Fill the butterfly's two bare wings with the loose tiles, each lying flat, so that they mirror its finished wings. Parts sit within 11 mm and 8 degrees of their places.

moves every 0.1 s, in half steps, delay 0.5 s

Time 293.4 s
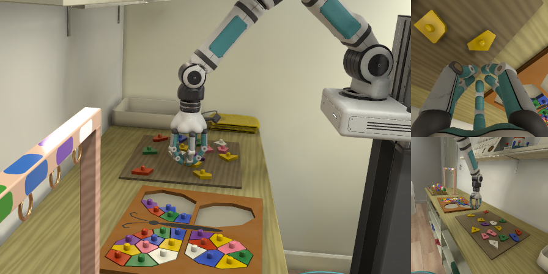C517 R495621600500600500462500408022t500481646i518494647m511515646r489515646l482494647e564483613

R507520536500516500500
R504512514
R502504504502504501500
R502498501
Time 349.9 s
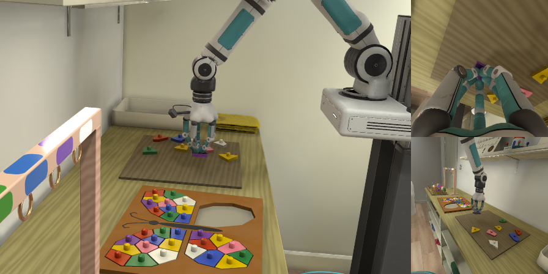C517 R504618607501600500542499591008t500488646i511496646m507509646r493510646l488496646e569478616

R509498397499502502500
R509498397
R509498397498502499500
R507496396498504499500r510485489
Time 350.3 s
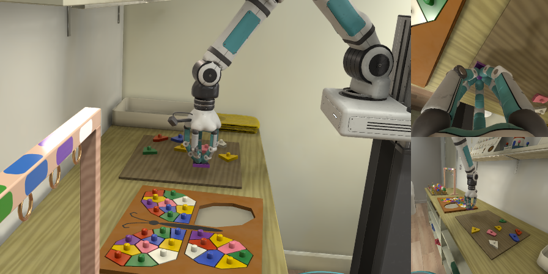C517 R505618587500600500543499590008t500488646i511496646m507509646r493510646l488496646e570480605

R509498397
R509498397
R509500397
R508502398499502502500
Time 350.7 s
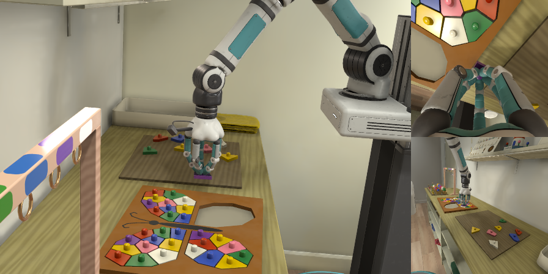C517 R506618564500600501544500590008t500488646i511496646m507509646r493510646l488496646e570483594

R506514406499504502500
R506526421
R506534450498502499500
R503532479
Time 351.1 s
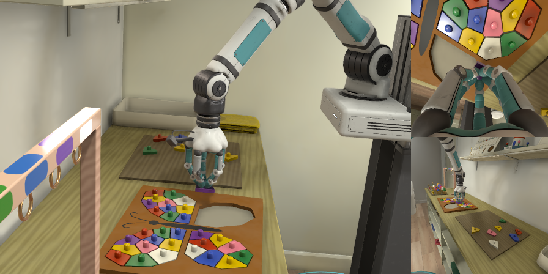C517 R508618541500600500546499589008t500488646i511496646m507509646r493510646l488496646e571489583

R502518497
R502504501
hold
hold
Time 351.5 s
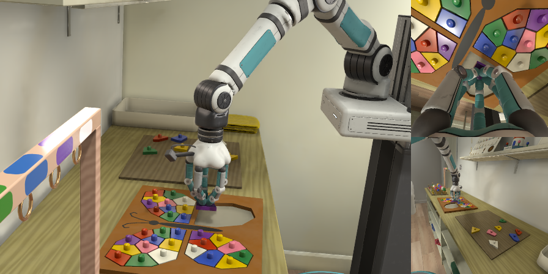C517 R509623522500600501547499588008t500488646i511496646m507509646r493510646l488496646e570499574

hold
hold
R502496504
Rm488486488r509485489l518505488
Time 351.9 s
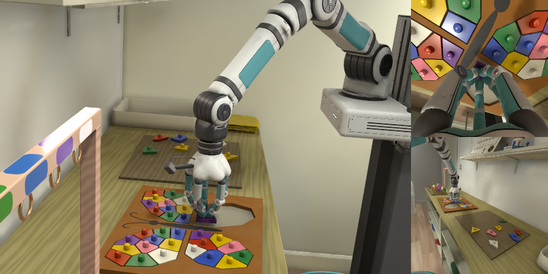C517 R509627520500600500548500588008t500488646i511496646m507509646r493510646l488496646e569501573

R501496503
hold
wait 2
R503502502499504502500
R503508502498506503500
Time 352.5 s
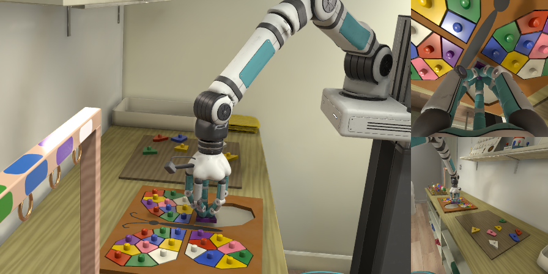C517 R509626521500600500548500588008t500488646i511496646m507509646r493510646l488496646e569501573

R502508501
R502508501
R502508501
R502508501
R500506500
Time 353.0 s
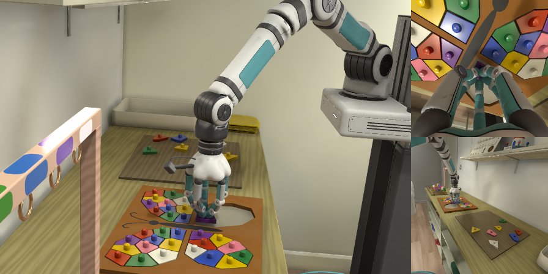C517 R509627521499600499550501587008t500488646i511496646m507509646r493510646l488496646e569501573

R500504500
hold
hold
hold
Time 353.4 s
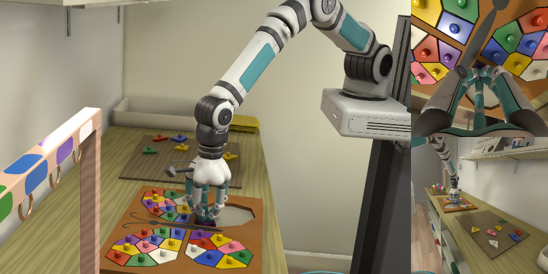C517 R509630520499600499550501586008t500488646i511496646m507509646r493510646l488496646e569502573

Rt500507496i492503495m494493495r505492495l509503495
Rt500501500i499500500m500499500r500499500l501500500
Rt500499500i501500500m500501500r500501500l499500500
hold
Rt500499499i501500499m500500499r500500499l500500499
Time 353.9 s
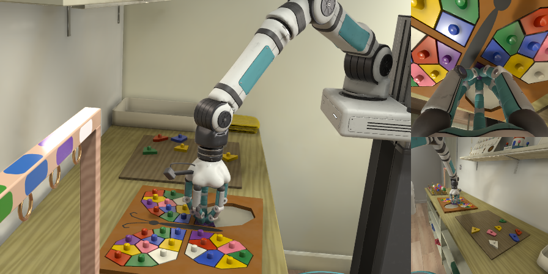C517 R508631520499600499550501586008t500488646i511496646m507509646r493510646l488496646e569503573

Rt500499499m500500499r499500499l499500499
Rt500495499i505498499m503504499r497504499l496498499
Rt500495500i505498500m504505500r496505500l495498500
Rm503504500r498504500
Rr499502501l498500501
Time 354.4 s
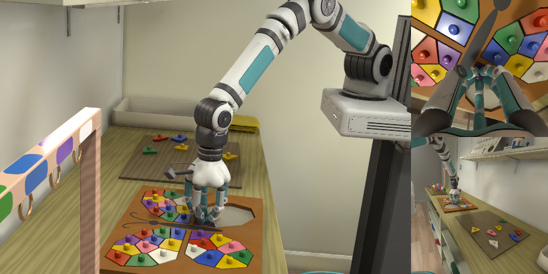C517 R508631520499600499550501586012t500486647i513496647m508511647r492512647l486496647e569503573

R501486503
R501466503500502500500
R498454524
R494456563
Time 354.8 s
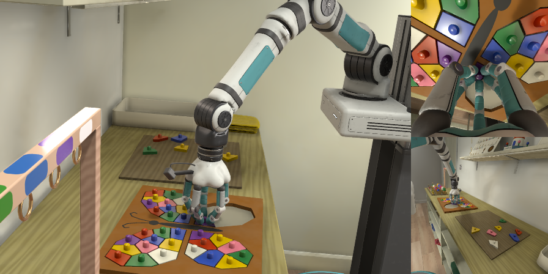C517 R508631520499600499550501586022t500481646i518494646m511515646r489515646l482494646e569503573

R488468597
R487482610500502500500
R486494612
R486498612
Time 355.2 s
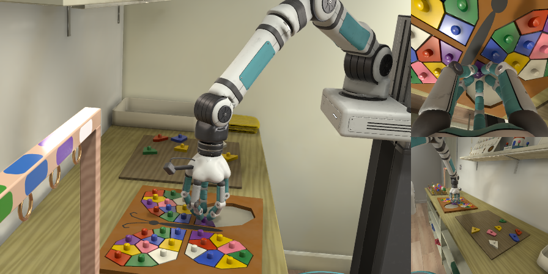C517 R508624524499600499551501586023t500480646i518494646m511516646r488516647l481494647e570499575

R486498612
R488498613500502500500
R488498613
R486496612503502499500
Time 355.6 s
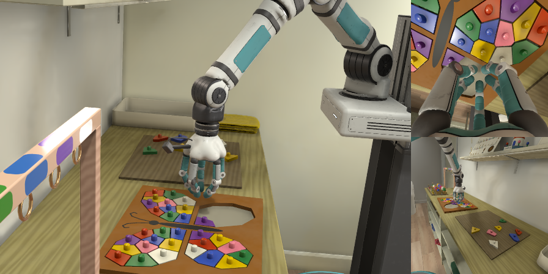C517 R505621544499600499552502586023t500480646i518494646m512516646r488516647l481494647e569489586

R486498612
R486498612
R486498612
R486498612500502500500
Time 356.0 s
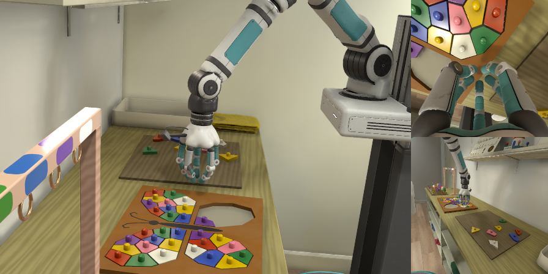C517 R502621568499600498553502585023t500480646i518494646m512516646r488516647l481494647e567485598

R489498611
R486498612
R486498612502502501500
R486498612
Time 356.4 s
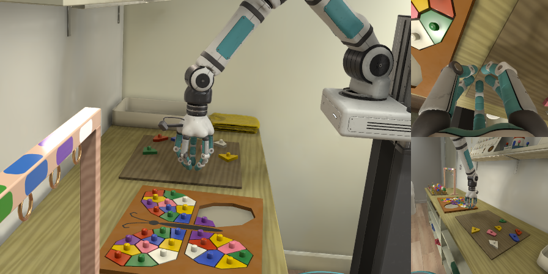C517 R498621595499600499553501585023t500480646i518494646m512516646r488516647l481494647e565483609

R486498612
R486498612
R486498612
R486498612500502500500
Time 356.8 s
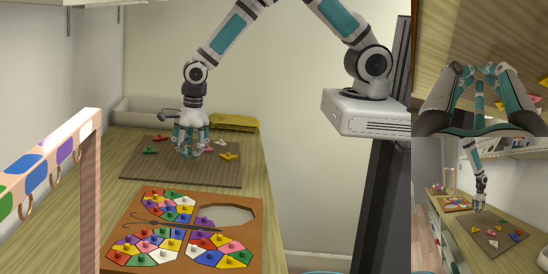C517 R495621616499600499554501584023t500480646i518494646m512516646r488516647l481494647e564482621

R489502607
R490506598502502501500
R492510578
R495518548503502499500
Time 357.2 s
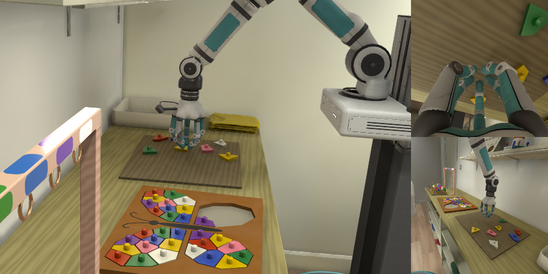C517 R492621640499600499554501584023t500480646i518494646m512516646r488516647l481494647e562484632

R499518522
hold
hold
hold
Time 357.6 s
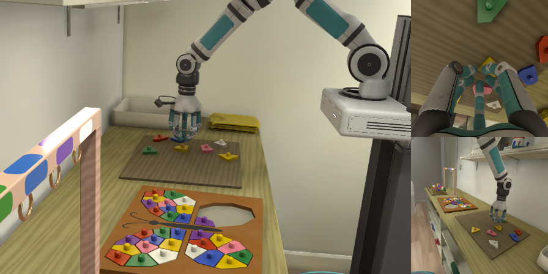C517 R490623661499600499556501583023t500480646i518494646m512516646r488516647l481494647e561489643

R500498500
R500502500t500502500i499500500m499499500r501498499l502500499
R500516500t500505500i496501500m497497500r503496499l506501499
R501530498r503496500l505501500
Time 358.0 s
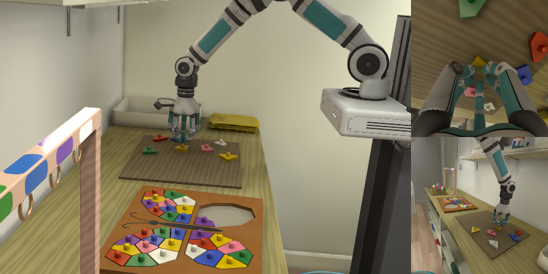C517 R489625664500600500556500583023t500480646i518494646m512516646r488516647l481494647e559491644

R503526499t500505500i496502500m497496500r503496500l504501500
R502512501t500505500i496502500m498496500r503496500l504502500
R502502501t500505500i496502500m498496500r503496500l505502500
Rt500499500i495501500m499498500r500500499l501500500
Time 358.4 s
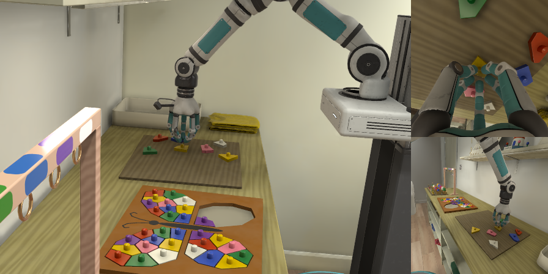C517 R489627664500600500556500583020t500482647i518494646m511515646r489515646l483495646e559492644

Rt500502499i499500499r501498499l502501499
Rt500507496i492502495m495493495r505492495l509503495
Rt500512494i487504491m491488491r510487491l515505491
R502496501498498499500t500514492i483506489m489484488r512484488l519506488
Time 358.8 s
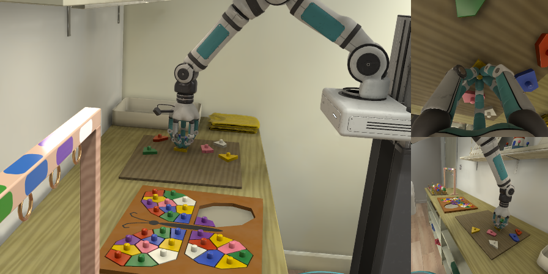C517 R489630664500600500556500583011t500487647i513496647m508511647r492511647l487496647e557494645

R502478501498494499500t500510495i488504493m492489493r508489493l513504492
R503458495499492502500
R510444467499490502500m492490492
R516444436500490500500m492489492
R520460413501490498500
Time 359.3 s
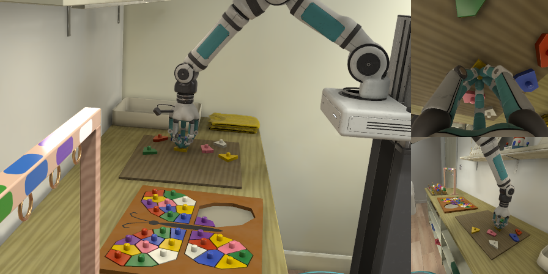C517 R489630664500600500556500583009t500488647i512496646m508510646r493510646l489496647e557494645

R522482402500490500500
R524494398500488500500
R525496397500490500500
R525498397498490499500
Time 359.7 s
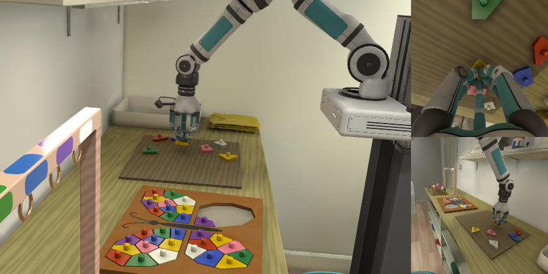C517 R491620657500600499550501587009t500488647i512496646m508510646r493510647l489496647e562486640

R525498397498490499500t500510494m491489492r508488492l513504492
R526498399500490500500
R526498399500490500500i489504493m492489492r507488492
R525498397497488501500
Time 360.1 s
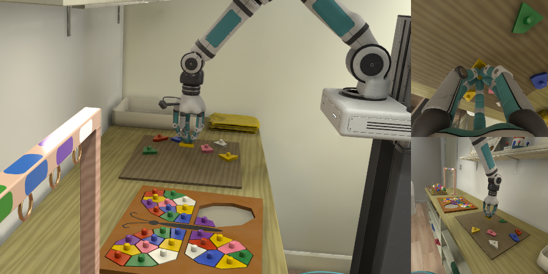C517 R495618635500600500543500590009t500488647i512496646m508510646r493510647l489496647e565481629

R525498397497488501500
R524498398498490499500i488504493m491489492r508488492
R526498399498490499500t500509495i489503494m492489492
R526498399500490500500
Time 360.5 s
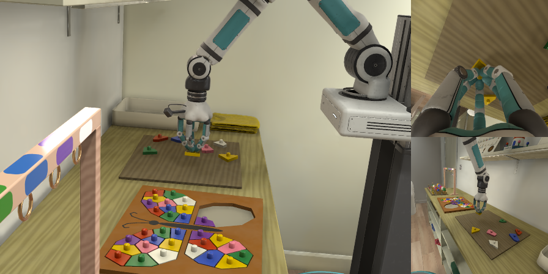C517 R500618613500600501536500593009t500488647i512496646m508510646r493510647l489496647e568479619

R524498398500490500500t500510494i488504493m491489491
R524498398498490499500t500511494i487504492m491488491r509487491l514505491
R526498399497490501500t500511493i486504491m490487490r509486490l515505490
R524498398497490501500t500509495i489503494m492490493r507489492l513504492
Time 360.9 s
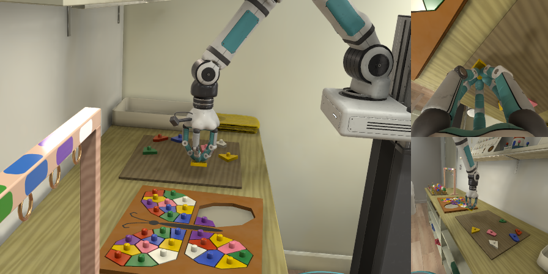C517 R506618587500600500527500596009t500488647i512496646m508510646r493510647l489496647e570479608

R524496398498488499500
R526498399500488500500
R526498399499490502500
R524500398497490501500
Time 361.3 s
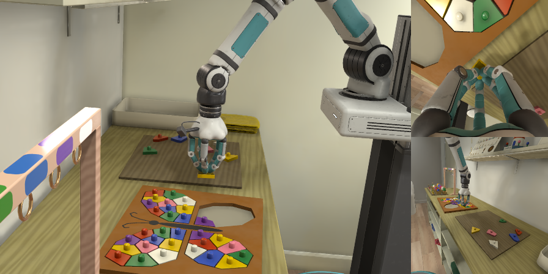C517 R510618567500600500520500598009t500488647i512496646m507510646r493510647l489496647e572480597

R523502400498490499500
R522514409498490499500
R520526421500490500500
R512534451499490502500t500510495i488504493m491489492r508488492l513505492
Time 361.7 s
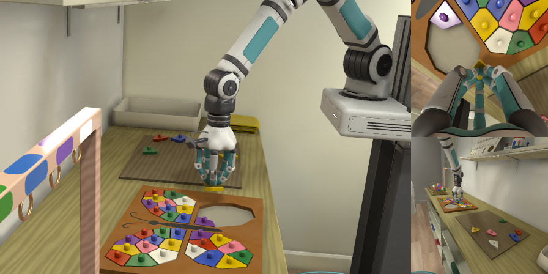C517 R516618542500600500511500599009t500488647i512496646m508510646r493510646l489496647e575484587

R508532479497490501500
R504518498t500511493i486504491m490487490r509487490l515506490
Rt500509494i489503493m492489492r507489492l513505492
R502498504500498500500
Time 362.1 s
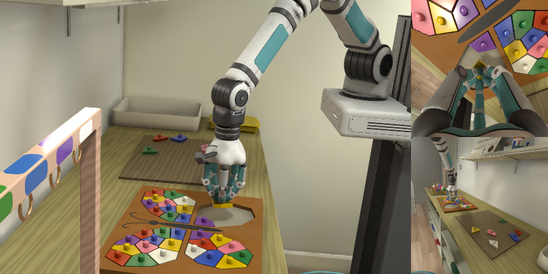C517 R519622525500600500505500600009t500488647i512496646m508510646r493510646l489496647e575491576

Rt500509495r507489493l513504492
R502498501500500500500
hold
R502502501
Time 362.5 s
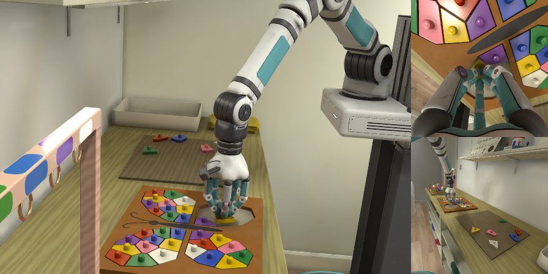C517 R520626522500600499500501600009t500488646i512496646m508510646r493510646l489497647e575494574

R503506502
R503508502502500501500
R502508501
R502508501
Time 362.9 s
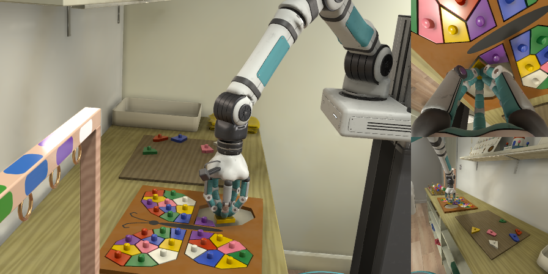C517 R520627522500600500500500600009t500488646i512496646m508510646r493510646l489496647e574494574

R502506501
R501506498
R501504498
hold
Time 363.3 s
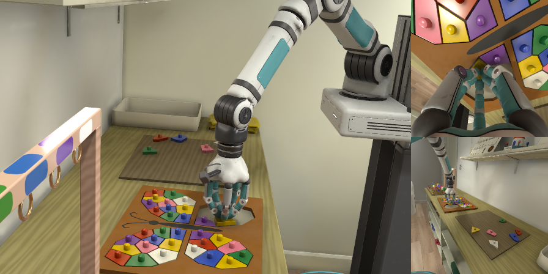C517 R520629522500600500500500600009t500488646i512496646m508510646r493510646l489496647e574496573

R502498501
hold
hold
Rt500507496i492503495m493492494r505491494l510504494
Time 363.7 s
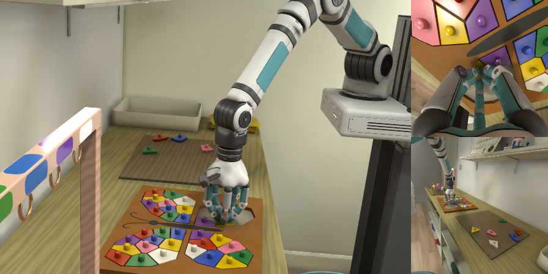C517 R520631521500600501500499600009t500488646i512496646m508510646r493510646l489496647e574497572

Rt500502499i497501499m498497498r502497498l503501498
Rt500499500i501500500m500501500r500501500l499500500
hold
Rt500499500m500501500r500501500
Ri501500500m501501500r499501500l499500500
Rt500497500i503499500m502502500r498502500l497499500
Rt500495499i506498499m503504499r497504499l494498499
Rt500495500i505498500m502503500
Rt500497500i502499501r498502500l497499500
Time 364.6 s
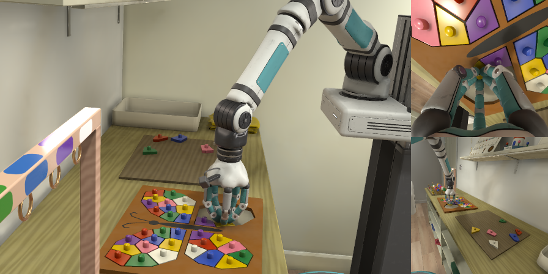C517 R520631521500600500500500600013t500486647i514496646m509512647r492512647l487496647e574497572

R501494503
R501476503500502500500
R499458509500504500500
R490454541500506500500
R478460578
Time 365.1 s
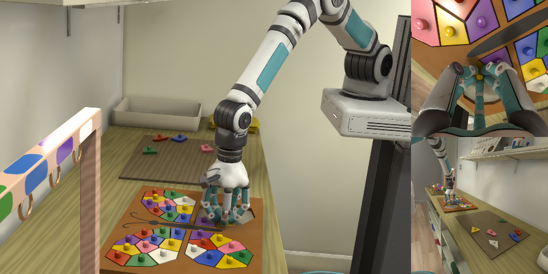C517 R520631521500600500500500600022t500481646i519494646m511515646r489515646l482494646e574497572

R469476598500504500500
R468490604500504500500
R470498605500504500500
R468496604500506500500
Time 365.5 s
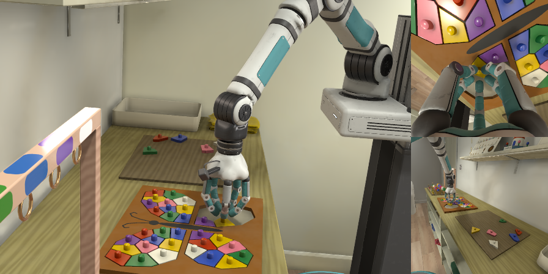C517 R519624525500600500502500600023t500481647i518494647m511516647r488516646l482494647e575492575

R470498605
R468498604500504500500
R470498605502504501500
R469496607502504501500
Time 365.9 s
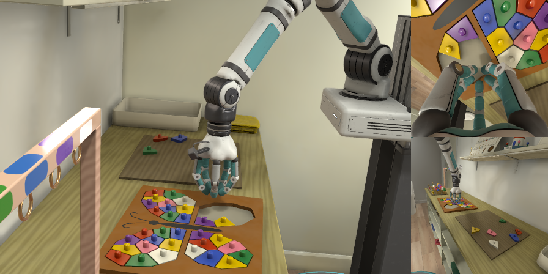C517 R512621546500600500505500600023t500481647i518494647m511516647r488516646l482494647e572486587

R470498605500504500500
R468498604500506500500
R468498604
R468498604502504501500
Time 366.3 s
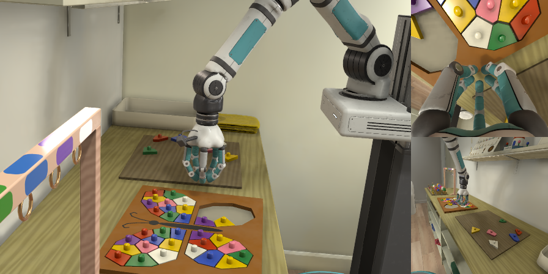C517 R505621569500600500509500600023t500481647i518494647m511516647r488516646l482494647e568484597

R470498605502504501500
R470498605502504501500
R470498605500506500500
R468498604
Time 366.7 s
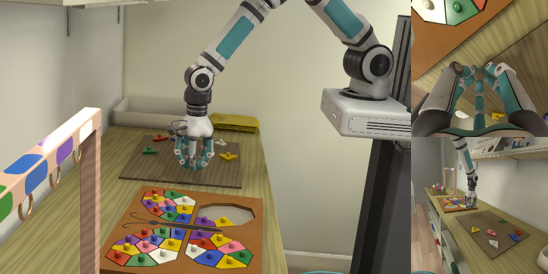C517 R498621591500600499512500599023t500481647i518494647m511516647r488516646l482494647e565483608

R467498606502504501500
R468498604502504501500
R468498604500504500500
R470498605500504500500
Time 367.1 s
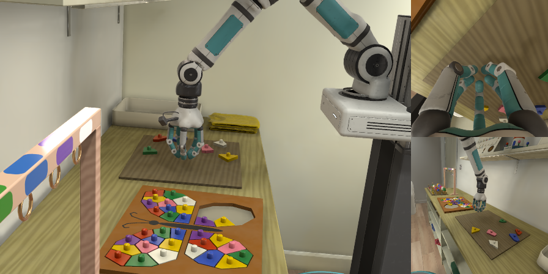C517 R491621614500600500515500599023t500481647i518494647m511516647r488516646l482494647e562485619

R470498605501506503500
R468498604
R468498604502504501500
R470498605500504500500
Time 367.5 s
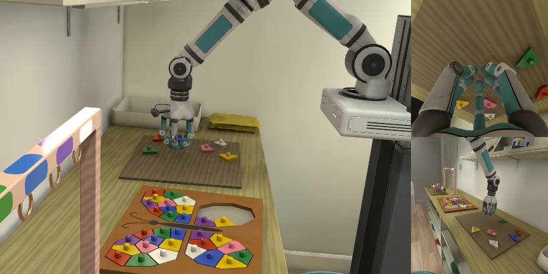C517 R484621636501600500518500598023t500481647i518494647m511516647r488516646l482494647e558489630

R470500605500506500500
R469500602
R470502596502504501500
R474508585502504501500
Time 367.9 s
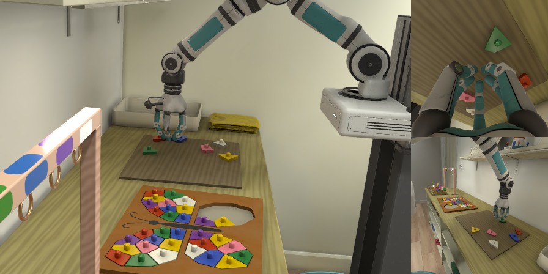C517 R476621659500600500522500598023t500481647i518494647m511516647r488516646l482494647e555496641

R482516559502504501500
R491520532502504501500
R497512512
hold
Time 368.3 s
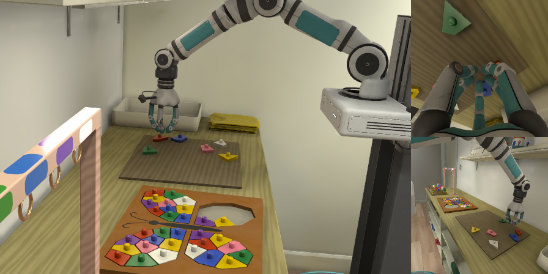C517 R469622683500600500525500597023t500481647i518494647m511516647r488516646l482494647e552507652

hold
hold
hold
hold
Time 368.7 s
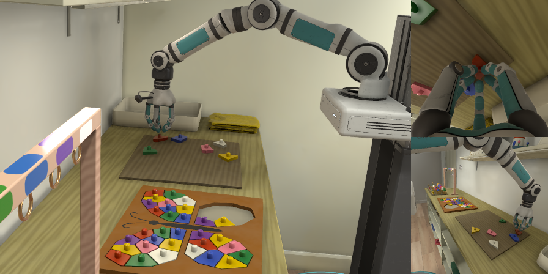C517 R467625690500600500527500596023t500481647i518494647m511516647r488516646l482494647e550515656

R501498498
R502498497
hold
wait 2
R502516501498502499500t500503500i496501500m498497500r502498500l503501500
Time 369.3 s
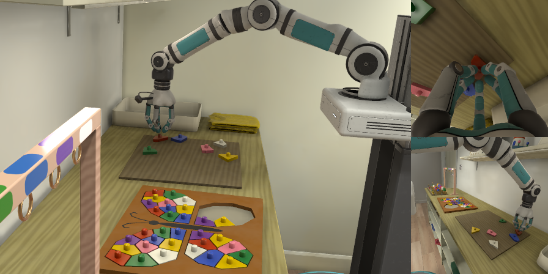C517 R467625690500600500527500596023t500481647i518494647m511516647r488516646l482494647e551514656

R503530502t500505500i495502500m497496500r503496500l505501500
R503528502t500505500i494502500m497496500
R503512499t500505500i494502500m497495500r503496500l505502500
R503502499t500505500i494502499m497495500r503496500l505502500
R503500499t500503500i499500499m497495500r502498500l501500500
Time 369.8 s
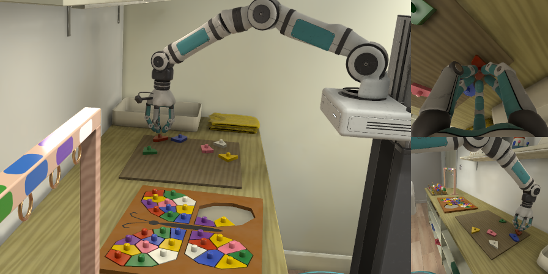C517 R467625689500600500527500596022t500481647i518494647m511516647r488516646l482494647e550515656

Rt500504497i492502495m496494495r504494496l507502496
Rt500509494i485505490m492488490r508489491l514504491
Rt500513491i480506487m489484486r511485487l519506487
R503496499499498502500i481506488m489485488r511486489l518506488
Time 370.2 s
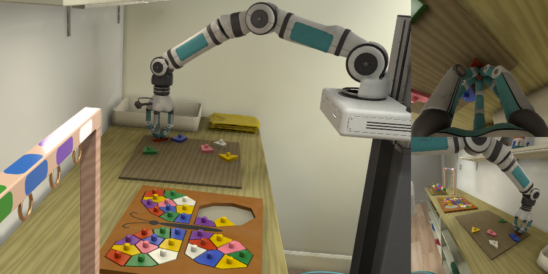C517 R467630689500600500528500596012t500487647i512496648m508511647r491512647l486496647e550518656

R503478499499492502500t500512493
R503456495500484500500r510486490
R509444473500474500500
R517446447500466500500
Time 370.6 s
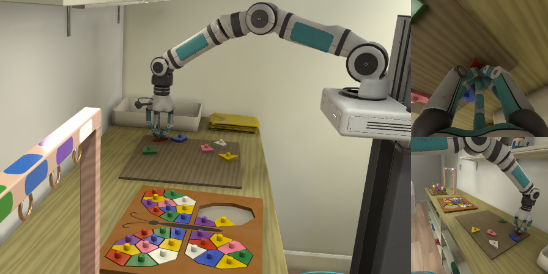C517 R467630689500600500528500596009t500488646i511496647m507510647r492510646l488496647e549518656

R523460428500462500500
R526478415500462500500
R528492412500462500500
R528496412500462500500
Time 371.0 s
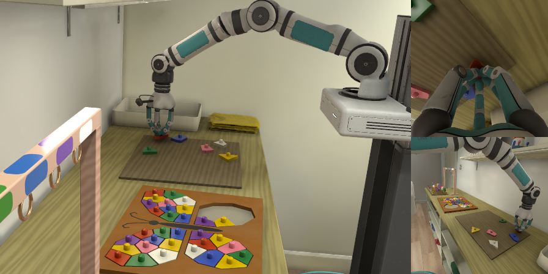C517 R467625688500600499520501598009t500488646i511497646m507510646r492510646l488496646e551512655

R528498412500462500500
R528498412500462500500
R528498412498460499500
R528498412498460499500
